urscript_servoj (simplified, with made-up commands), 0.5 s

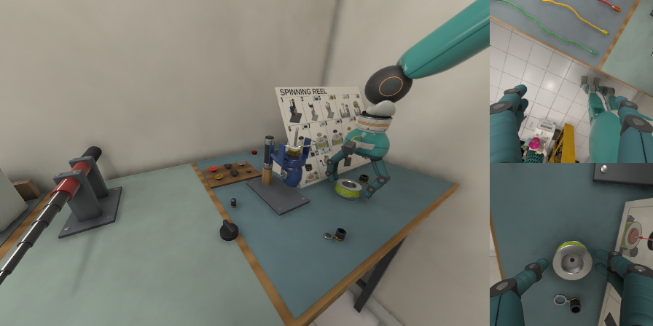R joints 91 117 -127 118 87 -44 26, 227 -523 35, 3 0 -100, 98 -18 3, 69, tips 0 -44 146, 12 43 147, -12 43 147. L joints 58 99 -17 125 -62 108 -33, 290 343 337, 1 0 -100, 10 -100 0, 126, tips 0 75 145, 12 -74 147, -12 -74 147. Torso joints 486. Base. Head -46 26. Camera 172 -66 272, 63 -65 -43, -72 -70 0
right: servoj([1.5906, 2.0361, -2.2242, 2.0675, 1.5239, -0.7740, 0.4491])
right: rq_move(115)
right: set_thumb([0.000, -0.044, 0.146])
right: set_index([0.012, 0.043, 0.147])
right: set_middle([-0.012, 0.043, 0.147])
left: servoj([1.0162, 1.7200, -0.3014, 2.1744, -1.0748, 1.8806, -0.5759])
left: rq_move(0)
left: set_thumb([0.000, 0.075, 0.145])
left: set_index([0.012, -0.074, 0.147])
left: set_middle([-0.012, -0.074, 0.147])
set_torso([0.486])
set_base([0.000, 0.000, 0.0000])
set_head([-0.8002, 0.4486])

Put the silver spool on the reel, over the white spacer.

right: servoj([1.5901, 2.0357, -2.2237, 2.0661, 1.5263, -0.7766, 0.4462])
right: rq_move(140)
right: set_thumb([0.000, -0.037, 0.146])
right: set_index([0.012, 0.036, 0.147])
right: set_middle([-0.012, 0.036, 0.147])
